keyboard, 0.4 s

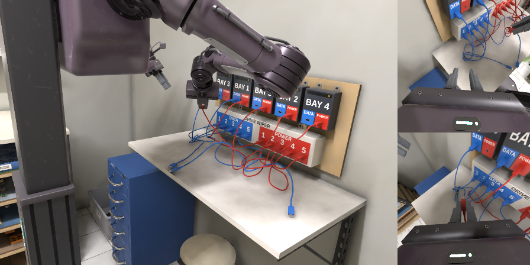R 28 245 1064, 5 71 71, 100 0 -7, 11. L -128 214 1267, 61 79 -9, -14 0 -99, 26. Base. Camera 453, 2 31 95, 100 -5 0

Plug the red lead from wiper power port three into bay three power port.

R> d9 r11 w60 i1 e25 x11
